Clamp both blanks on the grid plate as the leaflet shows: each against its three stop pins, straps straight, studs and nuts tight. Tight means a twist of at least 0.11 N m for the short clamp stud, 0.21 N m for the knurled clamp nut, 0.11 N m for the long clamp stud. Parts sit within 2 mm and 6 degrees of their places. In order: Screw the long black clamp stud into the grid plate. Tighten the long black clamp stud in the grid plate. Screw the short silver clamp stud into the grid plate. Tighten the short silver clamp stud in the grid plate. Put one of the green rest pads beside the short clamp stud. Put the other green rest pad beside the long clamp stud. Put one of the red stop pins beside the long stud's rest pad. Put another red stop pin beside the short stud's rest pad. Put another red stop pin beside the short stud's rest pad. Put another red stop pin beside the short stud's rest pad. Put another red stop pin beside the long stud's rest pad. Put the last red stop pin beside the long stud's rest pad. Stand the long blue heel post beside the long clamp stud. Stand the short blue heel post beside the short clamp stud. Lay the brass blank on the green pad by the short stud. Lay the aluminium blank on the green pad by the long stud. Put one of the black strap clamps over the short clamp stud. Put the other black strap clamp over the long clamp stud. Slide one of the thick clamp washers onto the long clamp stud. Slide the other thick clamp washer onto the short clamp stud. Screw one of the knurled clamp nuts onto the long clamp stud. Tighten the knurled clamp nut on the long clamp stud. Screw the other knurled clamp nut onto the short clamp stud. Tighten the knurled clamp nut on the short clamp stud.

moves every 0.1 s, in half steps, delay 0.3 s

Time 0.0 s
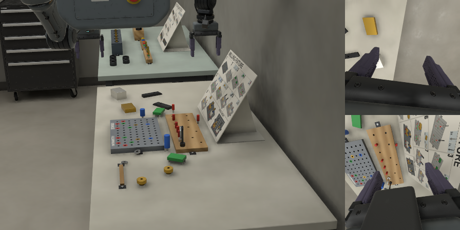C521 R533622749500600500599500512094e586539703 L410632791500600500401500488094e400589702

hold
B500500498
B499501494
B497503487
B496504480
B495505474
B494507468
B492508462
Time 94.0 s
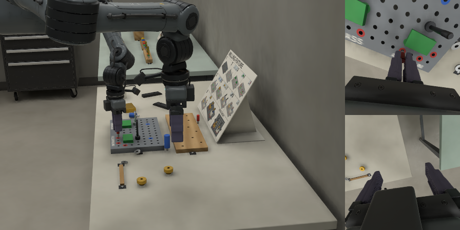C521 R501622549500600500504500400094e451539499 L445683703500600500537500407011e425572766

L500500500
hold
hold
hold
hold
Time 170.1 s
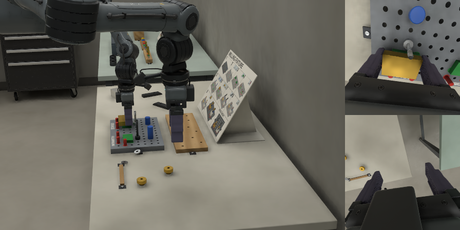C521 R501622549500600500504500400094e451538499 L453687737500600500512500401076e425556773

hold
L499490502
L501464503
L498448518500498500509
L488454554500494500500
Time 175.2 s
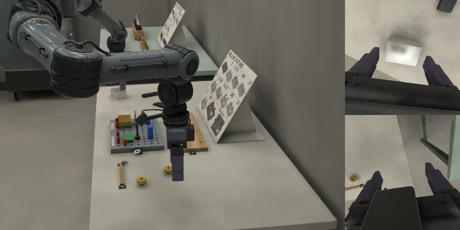C521 R501649549500600500504500400094e451565499 L432683842500600500552500414094e412571779

L498534499499502502500
L501538496499504502500
L501532498
L497518501
hold
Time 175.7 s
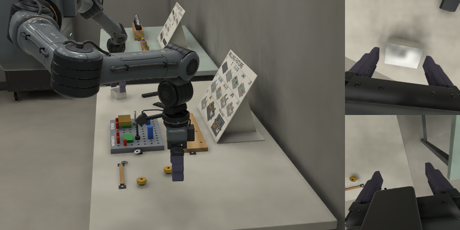C521 R501649549500600500504500400094e451565499 L432688841499600500551500414094e416577777

hold
L502500501500500500460
L500500500500500500460
L500500500500500500460
L500500500
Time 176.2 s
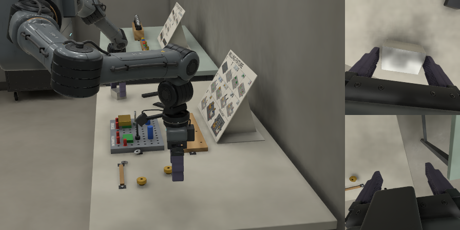C521 R501649549500600500504500400094e451565499 L432691841499600500550500413094e416579776

hold
L500500500500500500460
L500500500500500500490
L500500500500500500490
L500500500500500500490
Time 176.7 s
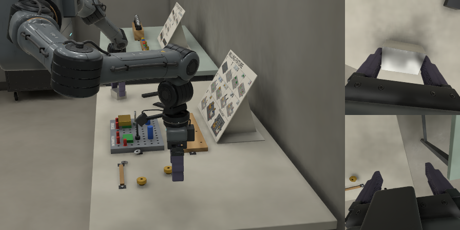C521 R501649549500600500504500400094e451565499 L432691841499600500550500413076e416579776

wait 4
L502480487500502500500
L506460466
L509460439500506500500
L514472409498508499500
L518482392498508499500
L517484394498508499500
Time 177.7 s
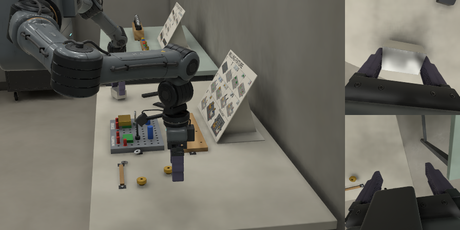C521 R501649549500600500504500400094e451565499 L433685834499600501548501412076e408566780

L516486396498508499500
L516486396497508501500
L517486394497510501500e475482498
L517484394500510500500e481486497
L518484397500508500500e487490498
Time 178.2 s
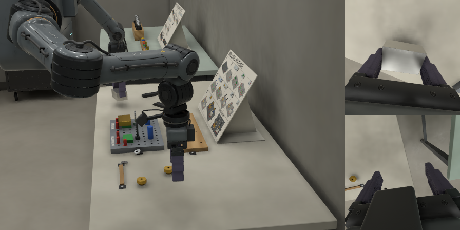C521 R501649549500600500504500400094e451565499 L437682807500600500542500409076e399552780

L515486397497508501500e498496499
L519486395498508499500e507500500
L514486395500508500500e509506501
L516484396497508501500e513514502
L519484395497508501500e519522503
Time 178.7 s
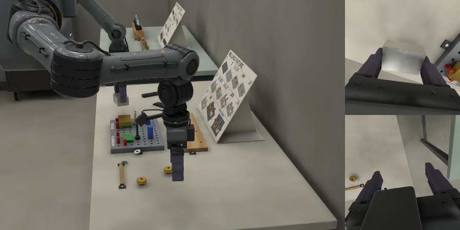C521 R501649549500600500504500400094e451566499 L442678775500600500533500406076e396550780

L516486396500508500500
L516486396500508500500
L516486396499510502500
L519484395498510499500
L517486394500508500500
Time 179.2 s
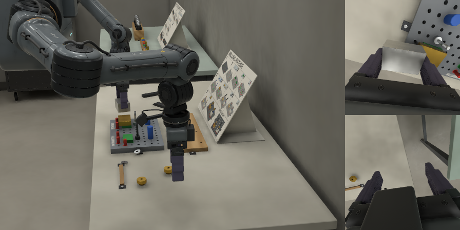C521 R501649549500600500504500400094e451566499 L446674749499600500526500404076e402556781

L516486396500508500500
L517486394500508500500
L516486396499508502500
L515496400499508502500e605560454
L515508412500508500500e607540450
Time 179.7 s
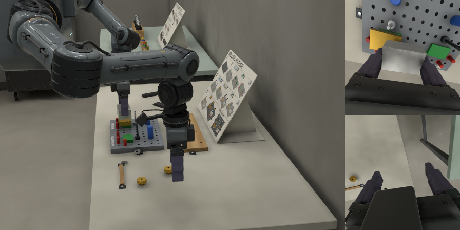C521 R501649549500600500504500400094e451566499 L451670717500600500517500402076e421573777

L510526444e573524462
L502538475500502500500e529520478
L499530494e504512493
L500516500
L500506500
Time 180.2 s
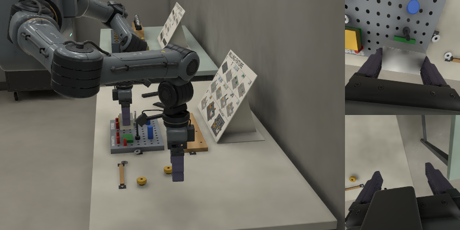C521 R501649549500600500504500400094e451566499 L454675697499600500512500401076e442585766

hold
hold
hold
L502498501
L502502501
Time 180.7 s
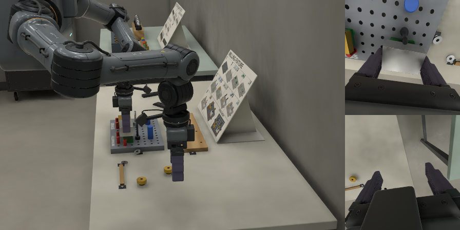C521 R501649549500600500504500400094e451566499 L454678697499600500512500401076e442586766

L502506501
L500508500
L500508500
L500508500
L499508502
L499508502
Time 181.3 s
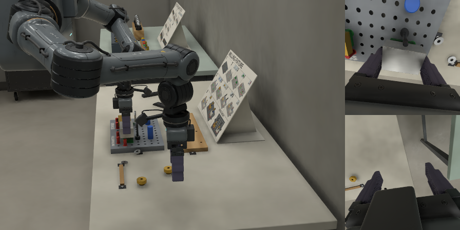C521 R501649549500600500504500400094e451566499 L454680697499600500512500401076e441586766

L500508500
L499504497
L498500496
L498498496
L497500498
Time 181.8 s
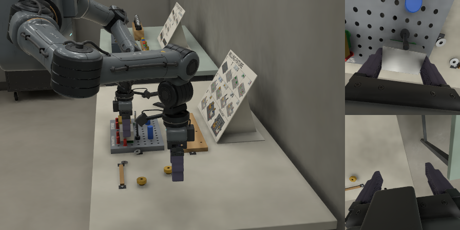C521 R501649549500600500504500400094e451566499 L454683697499600500512500401076e441588765

L498502499
hold
L500500500
hold
hold
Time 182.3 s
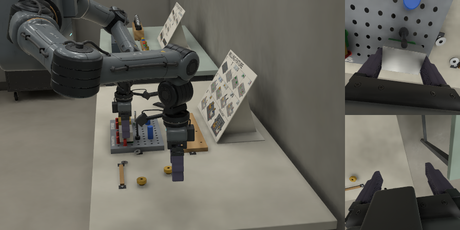C521 R501649549500600500504500400094e451566499 L453683697499600500512500401076e441588765

L500498500
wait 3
L500500500500500500514
L500500500500500500511
hold
hold
L500488500
L500460500
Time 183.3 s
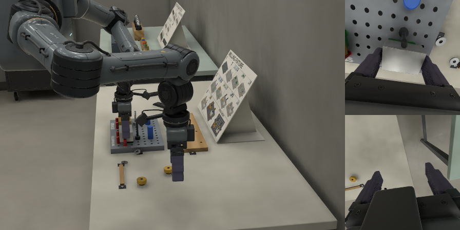C521 R501649549500600500504500400094e451566499 L453683696499600500512500401090e441588765

L499444516
L494454553
L487474585
L483496602
L486510605
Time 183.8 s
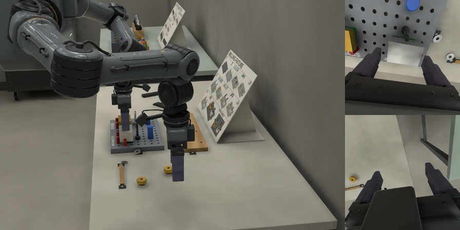C521 R501649549500600500504500400094e451566499 L453673704499600500512500401087e437582770

L487514607
L485514607
L485514607
L486514608
L486512608
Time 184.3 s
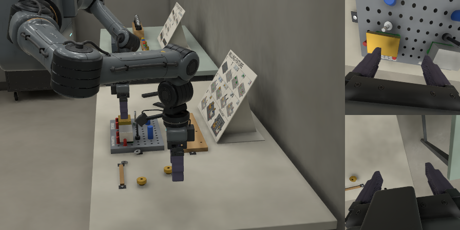C521 R501649549500600500504500400094e451566499 L448675734499600500512500401087e411565780

L486512608
L485514607
L485514607
L485514607500500500500e481490500
L486514608e488498500
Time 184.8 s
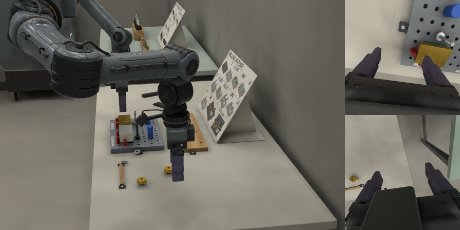C521 R501649549500600500504500400094e451566499 L445679761499600500512500401087e399554780

L486512608e497504501
L486512598
L489510579
L493506555
L497502527
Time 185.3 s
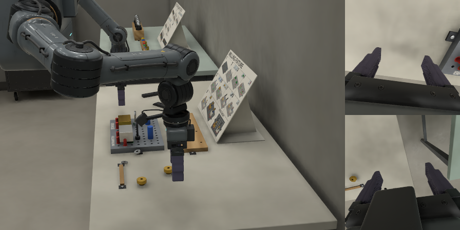C521 R501649549500600500504500400094e451565499 L440683792499600499512499401087e397553780

hold
hold
hold
B506500500
B519501501
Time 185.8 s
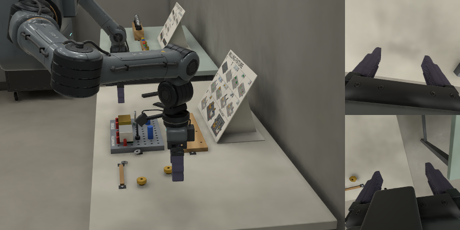C521 R501649549500600500504500400094e451565499 L440683797499600500512500401087e398554780

B533502503
B545502504
B554503504
B558503504
L504500501 B556503505
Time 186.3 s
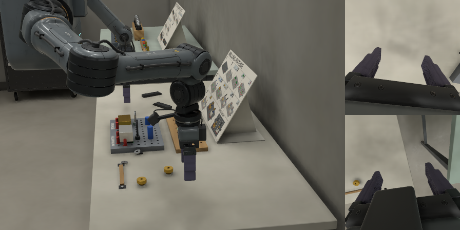C521 R514649551500600500505500400094e465565501 L451683799499600500513500401087e410554782

B550502504
B540502503
B527501502
B512501501
hold
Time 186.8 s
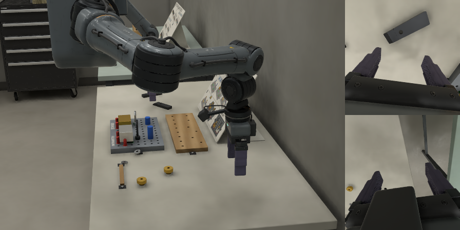C521 R547649556500600500506500400094e496565504 L480683803499600500514500401087e436554784

hold
hold
hold
hold
hold
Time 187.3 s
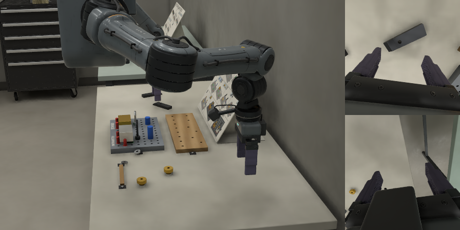C521 R547649556500600500506500400094e499565505 L480684803499600500514500401087e439554785

L497502527500494500500
L493504555500488500460
L490506577500484500460
L487508589500480500460
L486508594501480498463
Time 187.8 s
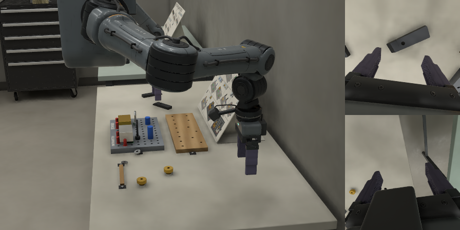C521 R547649556500600500506500400094e499565505 L480684809499600500519500402087e440555785

L487508597501480498500
L487508597502478501500
L487508592502480501500
L489506574501484498500
L492506552503488499500
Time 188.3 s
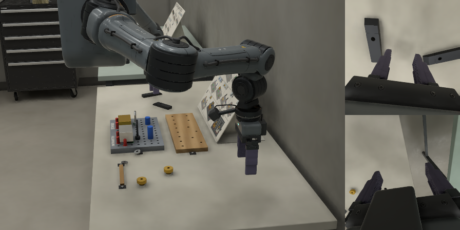C521 R547649556500600500506500400094e499565505 L476687837499600499539500408046e450565785

L496508528502494501500
L499510509
L499508502
hold
hold
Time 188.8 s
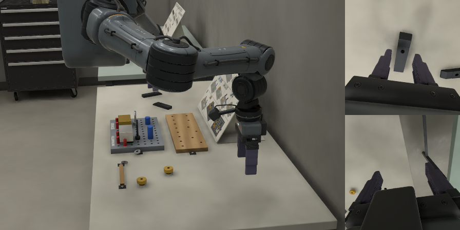C521 R547649556500600500506500400094e499565505 L474689847500600499546500411046e459577782

hold
L500514500
L500526500
L501530498
L500524500
L500514500
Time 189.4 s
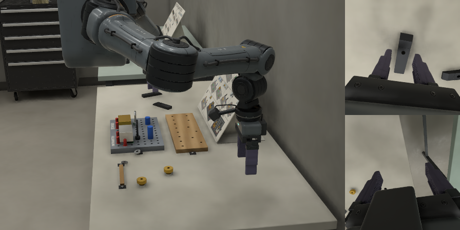C521 R547649556500600500506500400094e499565505 L474692847500600500546500411046e460581780

hold
hold
L502500501500500500460
L502500501500500500460
L500500500500500500460
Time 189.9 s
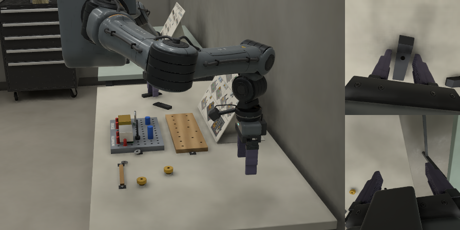C521 R547649556500600500506500400094e499565505 L474695847500600500546500411046e462585779

hold
L500500500500500500460
L500500500500500500473
hold
hold
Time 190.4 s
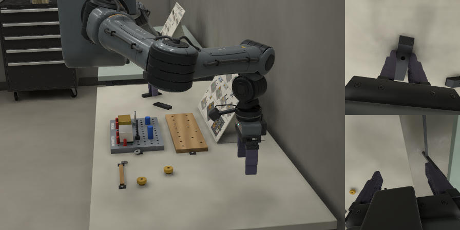C521 R547649556500600500506500400094e499565505 L475695847500600500546500411027e462586778

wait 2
L500484500
L500468500
L499460504
L499466502500500500500
L498482499
L500494500
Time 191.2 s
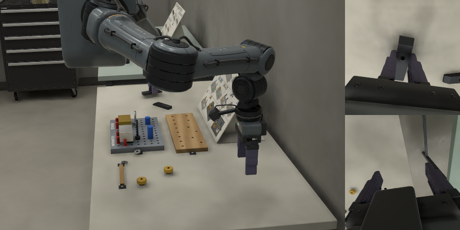C521 R547649556500600500506500400094e499565505 L475690847500600500546500411027e459579781

hold
hold
L500498500 B499500500
B493499497
B481497491
B468495484
